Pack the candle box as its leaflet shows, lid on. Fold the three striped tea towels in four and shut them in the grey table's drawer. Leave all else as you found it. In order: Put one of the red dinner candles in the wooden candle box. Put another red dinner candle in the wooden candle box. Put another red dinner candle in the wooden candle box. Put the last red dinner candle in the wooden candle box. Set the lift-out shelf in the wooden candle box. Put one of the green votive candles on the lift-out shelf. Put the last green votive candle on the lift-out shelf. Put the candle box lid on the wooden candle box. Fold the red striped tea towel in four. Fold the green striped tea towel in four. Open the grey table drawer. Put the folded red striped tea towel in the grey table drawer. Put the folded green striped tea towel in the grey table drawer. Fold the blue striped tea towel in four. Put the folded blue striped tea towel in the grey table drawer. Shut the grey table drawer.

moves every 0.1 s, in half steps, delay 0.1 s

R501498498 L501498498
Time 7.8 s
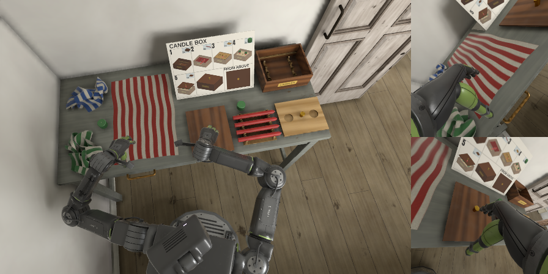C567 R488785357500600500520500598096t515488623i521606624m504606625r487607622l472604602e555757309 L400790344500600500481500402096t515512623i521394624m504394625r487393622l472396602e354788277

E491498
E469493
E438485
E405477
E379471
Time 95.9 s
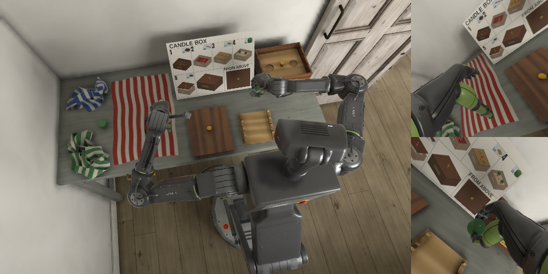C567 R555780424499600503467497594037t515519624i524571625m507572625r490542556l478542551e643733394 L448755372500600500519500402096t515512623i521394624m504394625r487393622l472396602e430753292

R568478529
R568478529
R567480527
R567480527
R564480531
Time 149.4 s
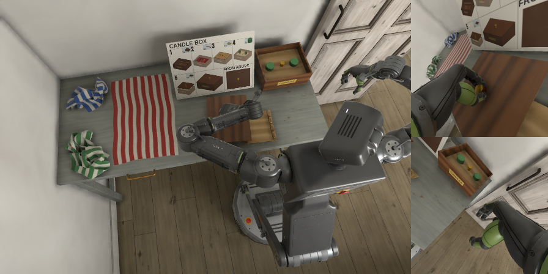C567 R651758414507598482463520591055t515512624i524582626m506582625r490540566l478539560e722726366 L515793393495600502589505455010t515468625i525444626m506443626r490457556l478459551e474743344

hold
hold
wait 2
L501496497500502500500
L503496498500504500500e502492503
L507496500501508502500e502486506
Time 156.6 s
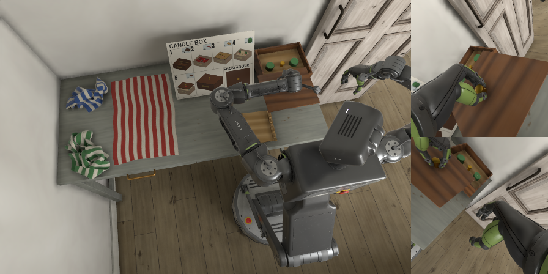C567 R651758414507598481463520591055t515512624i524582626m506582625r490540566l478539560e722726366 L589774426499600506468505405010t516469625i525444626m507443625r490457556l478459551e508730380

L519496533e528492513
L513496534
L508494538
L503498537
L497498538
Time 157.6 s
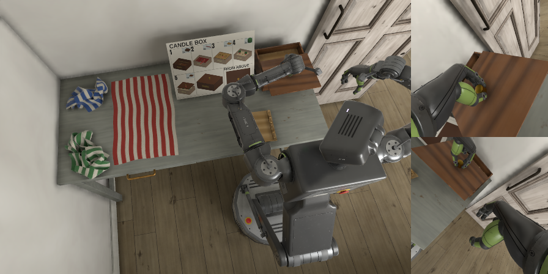C567 R651758414507598481463520591055t515512624i524582626m506582625r490540566l478539560e722726366 L592775449499600506468505405010t516469625i525444626m507443625r490457556l478459551e518731384

L490498540
L492496542
L492496542e524498508
L490498540e527500508
L490498540e525502505
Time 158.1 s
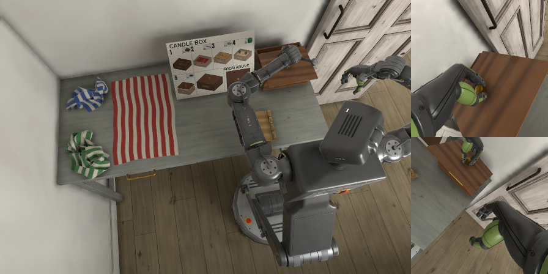C567 R651758414507598481463520591055t515512624i524582626m506582625r490540566l478539560e722726366 L590776461499600506468505405010t516469625i525444626m507443625r490457556l478459551e524732386

L493498536e528504506
L494498530e528504506
L494496521e518498502
L495494511
L497494502
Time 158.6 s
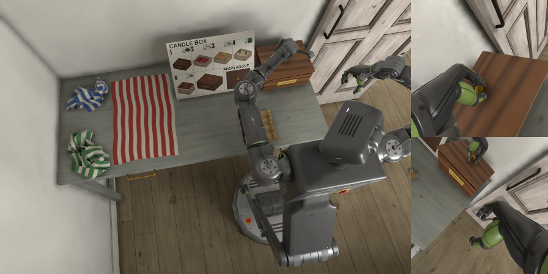C567 R651758414507598481463520591055t515512624i524582626m506582625r490540566l478539560e722726366 L589777470499600506468505405010t516469625i525444626m507443625r490457556l478459551e530732387

L499494498
hold
hold
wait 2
L495494496
hold
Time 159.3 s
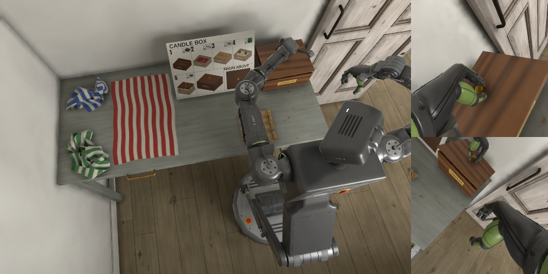C567 R651758414507598481463520591055t515512624i524582626m506582625r490540566l478539560e722726366 L589777470499600506468505405010t516469625i525444626m507443625r490457556l478459551e530732387

L498494497
hold
hold
L498496497m499506496
L498498497
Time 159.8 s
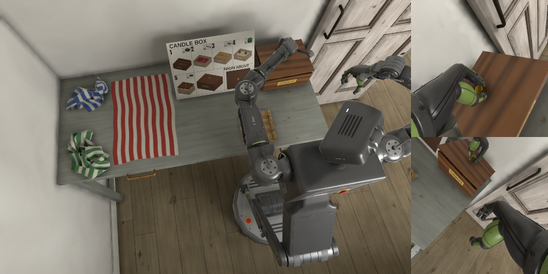C567 R651758414507598481463520591055t515512624i524582626m506582625r490540566l478539560e722726366 L588776470499600506468505405010t516469625i525444626m507444625r490457556l478459551e530732387

L497500499
L497502499503500501500
L499504498
L498506497
L499506496
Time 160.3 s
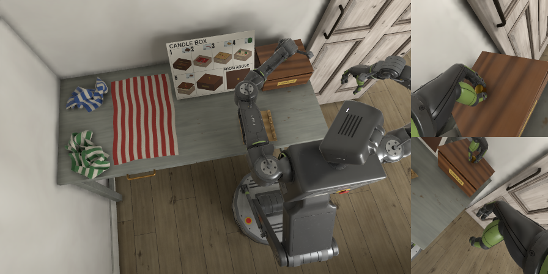C567 R651758414507598481463520591055t515512624i524582626m506582625r490540566l478539560e722726366 L588778471499600507468506405010t516469625i525444626m506444624r490457556l478459551e530733387

L498504497
L498504497
L498502497
L498500497
L499498498
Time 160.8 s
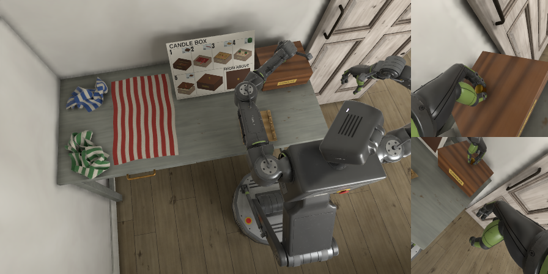C567 R651758414507598481463520591055t515512624i524582626m506582625r490540566l478539560e722726366 L588781471499600507468506405010t516469625i525444626m506444625r490457556l478459551e529735387

hold
hold
L498500497
L498504497
L498508497
L498510497
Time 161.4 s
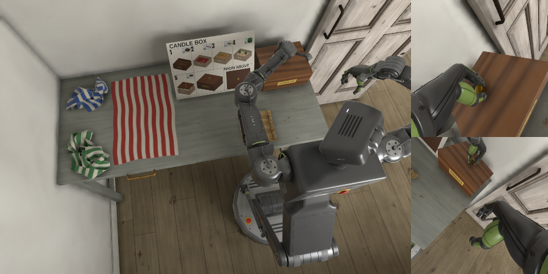C567 R651758414507598482463520591055t515512624i524582626m506582625r490540566l478539560e722726366 L588781471499600507468507406010t516468625i525444626m506443625r490457556l478459551e530735387

hold
hold
R497498499 L498508497t501494499i499504499m500503499
R494498499 L498504497t500499500i500499500m500500501
R489498498 L498502497t500502500i500498500m500498500
R486498497t500499500m500501500 L498500497t500501500i500500499m500500499
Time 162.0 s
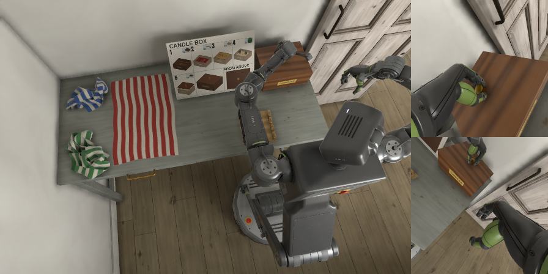C567 R650758414507598481463520591055t515512624i524582626m506582625r490540566l478539560e721726367 L588781471499600507468506405012t515469625i525442626m506442625r490457556l478459551e530735387

R483498497502502499500 Lt500502500i500498500m500498499
R481500496 L498496497t500501500i500499500m500499500
R481500496501502502500 L498488497t500513499i499484499m500486500r500501502l500501502
R481498496501502502500 L499476498t500507500i499492500m500493501r500503503l500501504
R481498496 L499456496t500511500i499486500m500487501r500502506l500501503
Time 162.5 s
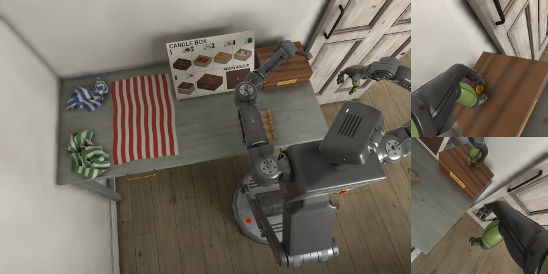C567 R645759414506598482465519592056t515511624i524582626m506582625r490540566l478539560e719725370 L588779471499600507468506405031t515478624i524432625m506432625r490459558l478459553e530734387

R481498496502502499500 L497440492t500502500i499495500m500495500r500501504l501501505
R479500497 L491440479498498501500t500505500i500492500m500492500
R480500499501502502500i499501500 L485446462496494501500t500502500i500497500m500496500r500500502l501501504
R481500496501502502500 L478462442493490500500t500504500i500495500m500495500r500500502l500500502e459470489
R481498496i500501500 L472478425490488499500t500504500i500496500m500496500r500500502e446476483
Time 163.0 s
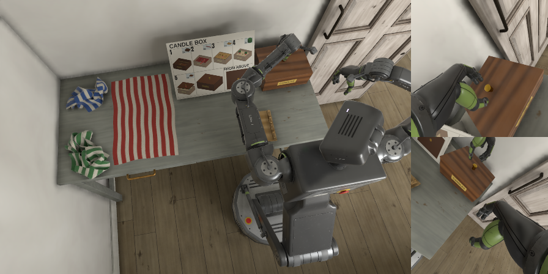C567 R640759414506598483466518592057t515511624i523583626m506582625r490540566l478539560e716725374 L585765463499600504472504404045t515483624i524423626m506423625r490460563l479461559e523726385

R479498497502502499500 L469486417490488499500t500504500i500496500m500496500r500500502l500500501e445484482
R480498499t500499500m500501500 L469486417490488499500t500504500i500496500m500496500r500500502e448484479
R482500498500502500500 L469488417488488501500t500503500r500500502
R482500498501502502500 L468488416487488502500t500504500i500496500m500496500
R482500498503502501500 L466488417488488501500
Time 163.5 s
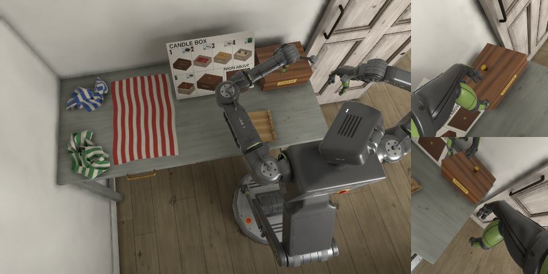C567 R635759414505598483468517593058t515510624i524583626m506583625r490540566l478539560e713724378 L577762440499600495484495401056t515489625i524417626m506417625r490460566l478461560e508722379

R481498496 L462490422488488501500
R481498496502502499500 L451494427491490501500
R481500496 L441496433494490499500
R479500497500502500500 L434498436496490501500e441498455
R480498499 L430498438496490501500e442496449
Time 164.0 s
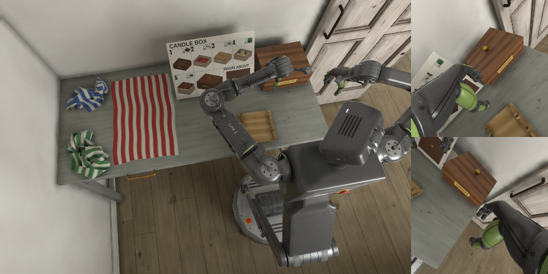C567 R630760414505599484470516594058t515510624i524583626m506583625r490540566l478539560e709723383 L563761421500599490494490401060t515491625i524415626m506416625r490460566l478461560e493721369

R482498498503502501500 L431498440496490501500e446500447
R482500498t500499500i500501500m500501500 L432498442496490501500e444502441
R482500498 L432498442496490501500
R482500498500502500500 L435500442496490501500
R483498497 L441498448496490501500
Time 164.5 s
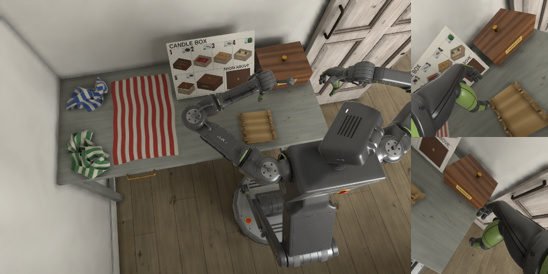C567 R625760414505599485471515594059t515510624i524584626m506584625r490540566l478539560e705722387 L545760405501599487504487401060t515491625i524415626m506416625r490460566l478461560e478722352

R486498497 L450498454497492499500
R492498498503502501500 L463498467498494501500
R496500498 L480498480
R499500498500500500500 L493498490
hold
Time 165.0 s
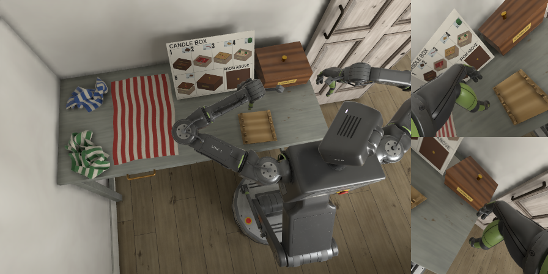C567 R622760414504599486472515595059t515509624i524584626m506584625r490540566l478539560e703722388 L536760397501599486509486401060t515491625i524415626m506416625r490460566l478461560e472723342

R502498499
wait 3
L502498499
hold
hold
L502498499
hold
hold
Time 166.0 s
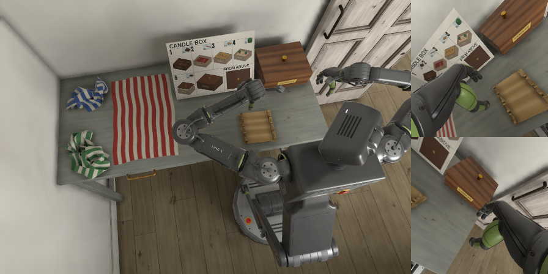C567 R623760414505599486472515595059t515509624i524584626m506584625r490540566l478539560e703722388 L537761397501599485508485401060t515491625i524415626m506416625r490460566l478461560e472723342

B500502500
B498507500
B496515500
B495523500
B493531500
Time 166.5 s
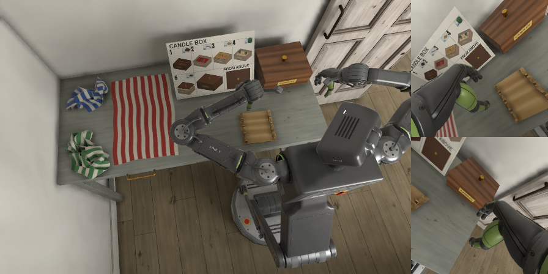C567 R618761411504599486472515595059t515509624i524584626m506584625r490540566l478539560e698722386 L532760395501599485508485401060t515491625i524415626m506416625r490460566l478461560e467723340

B491538501
B490544501
B489549500
B487554500
B486557500
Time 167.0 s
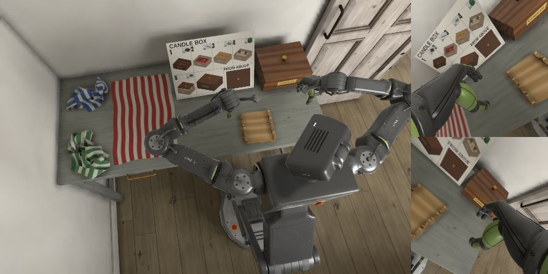C567 R593760401504599486472515595059t515509624i524584626m506584625r490540566l478539560e674722375 L507761385501599485509485401060t515491625i524415626m506416625r490460566l478461560e443723329

B486560500
B486563501
B485565501
B485564500
B485564500
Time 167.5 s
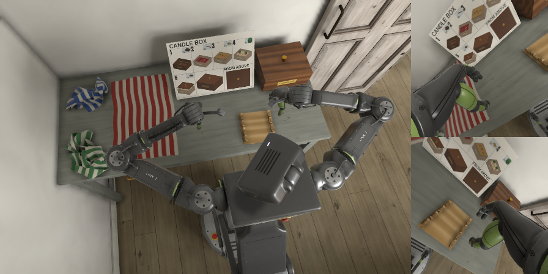C567 R560760386505599486472515595059t515509624i524584626m506584625r490540566l478539560e641722361 L474761370501599485509485401060t515491625i524415626m506416625r490460566l478461560e410723315

B486562501
B486558501
B487554500
B488550500
B490545500
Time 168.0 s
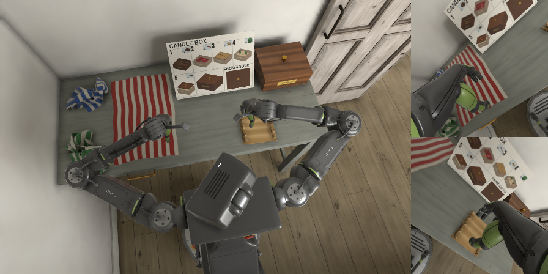C567 R530760373505599486471515595059t515509624i524584626m506584625r490540566l478539560e611722348 L444761356501599485509485401060t515491625i524415626m506416625r490460566l478461560e380723301

B491539500
B492532500
B494525500
B496517500
B498509500
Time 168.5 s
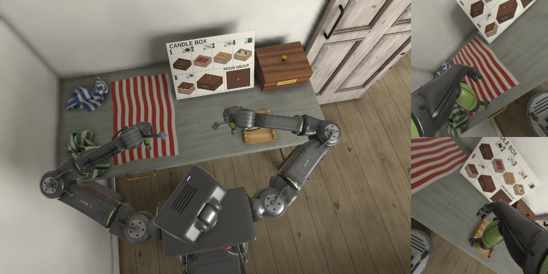C567 R514760366505599486471515595059t515509624i524584626m506584625r490540566l478539560e596722341 L428761349501599485509485401060t515491625i524415626m506416625r490460566l478461560e365723295

hold
hold
L502498499
hold
hold
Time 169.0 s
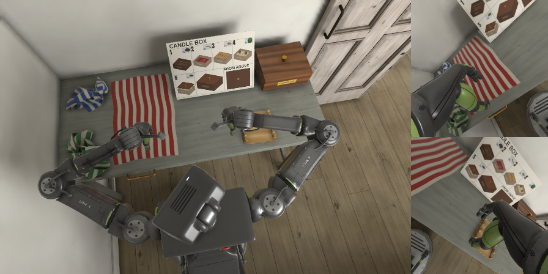C567 R515760366504599486471515595059t515509624i524584626m506584625r490540566l478539560e595722341 L428761350501599485509485402060t515491625i524415626m506416625r490460566l478461560e364723294

hold
hold
hold
E499500
E484501
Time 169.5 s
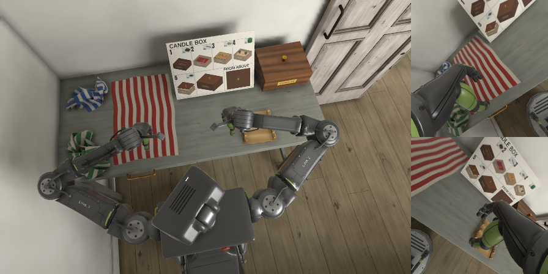C567 R514760366505599486471515595059t515509624i524584626m506584625r490540566l478539560e595722341 L428761349501599485509485401060t515491625i524415626m506416625r490460566l478461560e364723294

E455503
E423506
E400508
E394509
E410508
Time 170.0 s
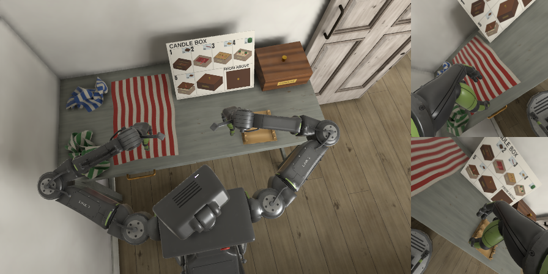C567 R514760366505599486471515595059t515509624i524584626m506584625r490540566l478539560e595722341 L428761349501599485509485401060t515491625i524415626m506416625r490460566l478461560e364723294

E441505
hold
hold
hold
hold
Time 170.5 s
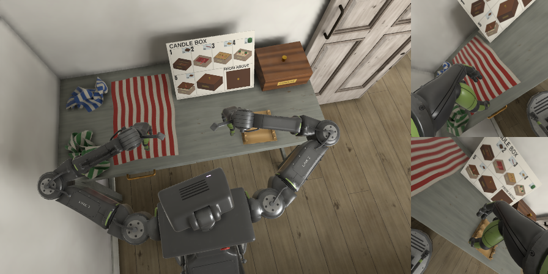C567 R514760366505599486471515595059t515509624i524584626m506584625r490540566l478539560e595722341 L428761349501599485509485401060t515491625i524415626m506416625r490460566l478461560e364723294

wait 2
R493500497 L494502498
R483504495502500501500 L486506497502500501500t500498500m500501500
R468512493504500502500 L476512495504498500500t500499500i500501500
R454518492504500502500t500502500 L466518494504498500500t500499500i500499500
R441522491506500502500t500501500i500499500m500499500 L455522494506498500500i500501500m500501500
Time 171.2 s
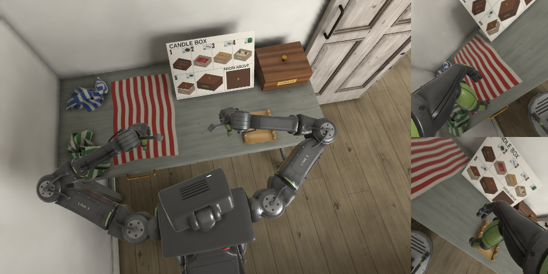C567 R509763365504599488471513595059t515509624i524584626m506584625r490540566l478539560e590722345 L424763349501599487510487401059t515490624i524416626m506416625r490460566l478461560e362725288

R435524490506500500500t500501500i500501500 L448526494508496501500i500499500
R434526488506500500500t500506500i500498500m500497500r500500499l500501499 L448528494506496500500t500495500i500502500m500502500r500500499
R433526490507500503500t500501500m500498500r500501500l501500500 L448528494506496500500t500499500i500503500r500500501
R433526490507500503500t500505500m500498500 L448526494508496501500t500494500m500503500r500500499l501500499
R435526490506500502500t499500500i500500499r500500501 L448526494508496501500t500501500m500501500r500500501l501500500
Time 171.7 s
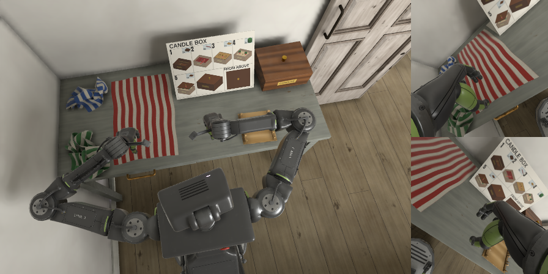C567 R490770363503600493471507595054t515513624i524582626m506582625r490540566l479539559e571724356 L410771348501600493513493401054t515487625i524418626m506418625r490460566l478461560e357730272

R435526489506500502500t500499500i500499500 L450526495506498500500t500501500
R435526490507502503500i500499500 L450526495506498502500t500501500i500501500
R435526490507500503500t500499500 L450528495507496503500
R435526489506500502500t500501500 L450528495508496501500m500501500
R435526490507500503500t500501500i500499500m500499500 L450528495508496501500t500495499i500502499m500503499r500500499l500500499
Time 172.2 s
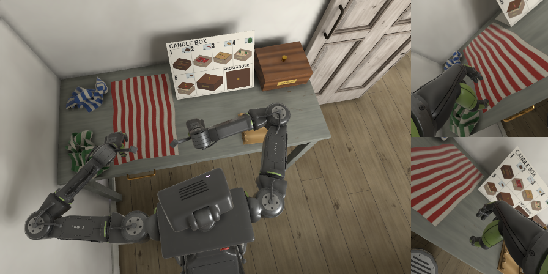C567 R471778361501600499471502596053t515513624i524581625m506581625r490540566l479539560e550728360 L395779347500600500516500401053t515487625i524419626m506419625r490460566l479461560e356732258

R435526490507500503500 L453528494506496500500t500500499i500500499m500501500l499500500
R439528490506500502500t500505500i500497500m500497500r500500499l500501499 L461534495506498500500t499500500i500501500l500501500
R443534492506500502500t500501500i500499500m500499500l500501500 L467540495506498502500t500502500l500500501
R452542491505500504500 L477546497
R461552490 L486550497
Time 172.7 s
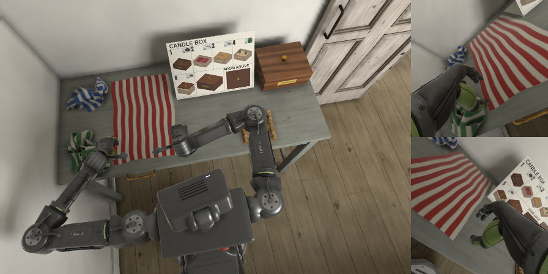C567 R454787359500600504472496596048t515516624i524579626m506579625r490540566l479539559e532734360 L383790346499600505518505402051t515486624i524420625m506420625r490460566l479461560e357732251

R473560493 L493554497
R481564494 L497554497
R489560495 L499550497
R497552497 L501542498
R501536498 L503530499
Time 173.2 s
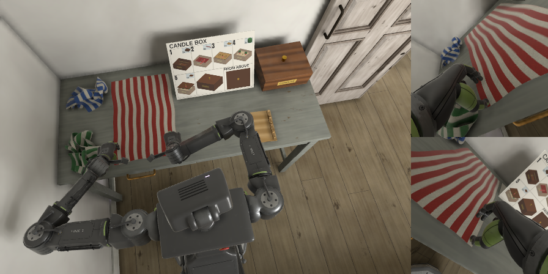C567 R447804358499600505472495596049t515515624i524579626m506579625r490540566l479540560e526743358 L381805346499600505518505402051t515486624i524421626m506420625r490460566l478461560e357734253

R503522499 L503516499
R503512499 L502510496t500499501
Lt501499501
Rt501499501
hold
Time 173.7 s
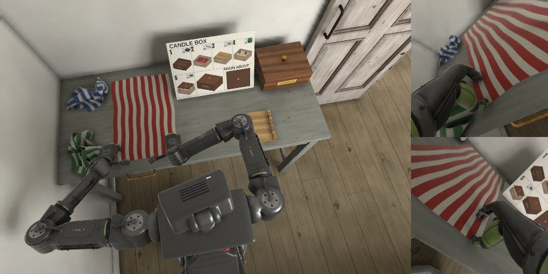C567 R447807358498600504471495596049t514515624i524579626m506579625r490540566l479540560e526744358 L381807346499600505518505402050t514485624i524421626m506420625r490460566l478461560e357735254

Rt501500501i500499500m500499500 Li500501500m500501500
R504508500t501505500i500497500m500497500l500500499 L500506500t501495500i500503500m500503500l500500499
R504506500t502511499i499494500m500494499r500500497l500500498 L500504500t502488499i499506499m500506499r500500498l501500497
R504504502t502520497i499490499m500490498l500500497 Lt502478496i499511498m500510497r500500497
Rt503523495i499488498m500489497r500500497 L500502500t503473494i499512498m500512497r500500497l501500497
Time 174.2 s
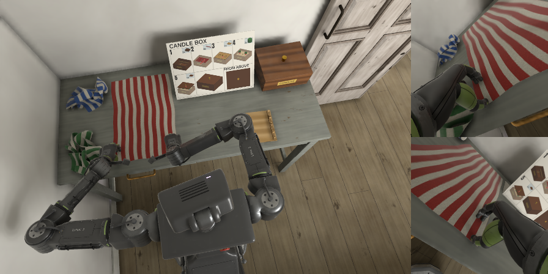C567 R447807357498600504471496596040t515520624i523575626m506575625r490540564l479540558e526744358 L381807346499600504518504402040t515480624i523425625m506425625r490460564l479461558e357735254

Rt500493501i501502500m501503501r500500502l500500502 Lt500507501i501497501m500498501r500500502l500500502
Rt499482503i501507501r500500502l500499502 Lt499518503r500500502l500500502
Rt498477503i501509501l500500502 Lt499521504i501490502r500500502
Rt499482501r500500502l500500501 Lt499515502i500496500r500500501l500500501
Rt499486501i500501500 Lt500512501i500499500m500499500
